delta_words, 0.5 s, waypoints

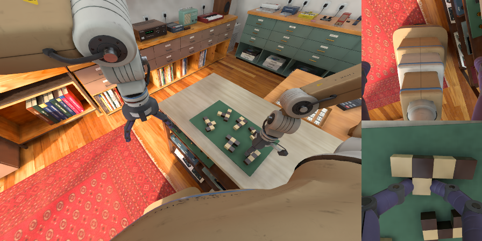R 330 554 240, 0 100 1, -83 0 -56, 17, tips 0 -17 145, 0 17 146. L -108 347 222, 0 100 0, 93 0 36, 126, tips 0 75 146, 0 -74 147. Base. Camera 582, -1 79 61, 100 1 0

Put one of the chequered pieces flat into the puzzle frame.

R right 22 up 32 near 3 cw 3 close 16t500528485i500462477 L right 0 tipaway 0 B500500500
